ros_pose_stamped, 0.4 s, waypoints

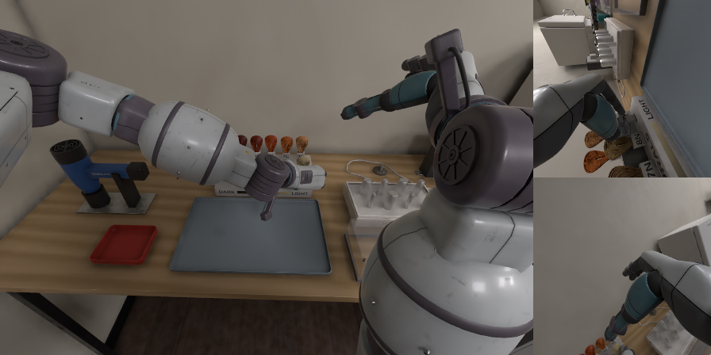R 673 24 401, 62 68 -39, 79 -52 33, 119, tips 21 -14 152, 30 130 154, 6 130 155. L 804 176 71, 76 36 -54, -42 91 0, 9, tips 24 -37 153, 23 -77 155, 9 -55 83. Camera 227 35 539, 71 32 -63, 42 -91 0
right_pose: {position: {x: 0.6726, y: 0.0244, z: 0.4010}, orientation: {x: -0.688, y: -0.471, z: -0.536, w: 0.129}}
right_gripper: {position: 0.1190}
right_thumb: {thumb_x: 0.0213, thumb_y: -0.0136, thumb_z: 0.1519}
right_index: {index_x: 0.0299, index_y: 0.1296, index_z: 0.1536}
right_middle: {middle_x: 0.0058, middle_y: 0.1303, middle_z: 0.1545}
left_pose: {position: {x: 0.8037, y: 0.1761, z: 0.0714}, orientation: {x: -0.189, y: 0.855, z: 0.106, w: 0.470}}
left_gripper: {position: 0.0086}
left_thumb: {thumb_x: 0.0237, thumb_y: -0.0371, thumb_z: 0.1531}
left_index: {index_x: 0.0234, index_y: -0.0775, index_z: 0.1547}
left_middle: {middle_x: 0.0090, middle_y: -0.0548, middle_z: 0.0829}

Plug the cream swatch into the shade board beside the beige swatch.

right_pose: {position: {x: 0.6725, y: 0.0246, z: 0.4010}, orientation: {x: -0.688, y: -0.471, z: -0.536, w: 0.129}}
right_thumb: {thumb_x: 0.0212, thumb_y: -0.0135, thumb_z: 0.1519}
left_pose: {position: {x: 0.8035, y: 0.1764, z: 0.0681}, orientation: {x: -0.189, y: 0.855, z: 0.106, w: 0.470}}
left_gripper: {position: 0.0000}
left_thumb: {thumb_x: 0.0238, thumb_y: -0.0412, thumb_z: 0.1522}
left_index: {index_x: 0.0240, index_y: -0.0731, index_z: 0.1537}
left_middle: {middle_x: 0.0090, middle_y: -0.0549, middle_z: 0.0826}
